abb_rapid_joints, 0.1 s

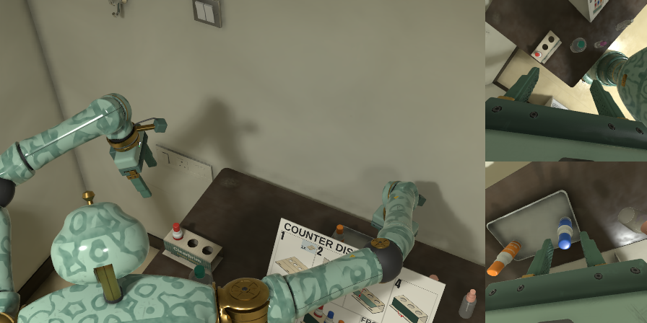R joints 81 76 -95 57 -104 81 2, 416 -656 101, 1 1 -100, -71 -70 -1, 45. L joints 119 7 -81 78 151 -111 13, 452 -59 442, -4 -26 -97, -99 15 0, 84. Torso joints 313. Base. Camera -659 -202 1650, 68 -5 -73, -11 -99 -4
T_ROB_R: MoveAbsJ [80.7,75.7,-95.4,57.0,-103.9,81.5,1.7], vmax, fine, tool0;
T_ROB_R: g_MoveTo 44.8;
T_ROB_L: MoveAbsJ [119.3,7.5,-81.2,78.0,151.2,-111.3,12.9], vmax, fine, tool0;
T_ROB_L: g_MoveTo 84.4;
Set_torso [313.2];
Set_base [0.0,0.0,0.0];

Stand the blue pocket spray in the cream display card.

T_ROB_R: MoveAbsJ [79.5,75.3,-95.3,56.4,-102.9,80.0,1.9], vmax, fine, tool0;
T_ROB_L: MoveAbsJ [119.3,7.5,-81.2,78.1,151.2,-111.3,13.0], vmax, fine, tool0;
Set_base [0.0,-0.1,0.0];
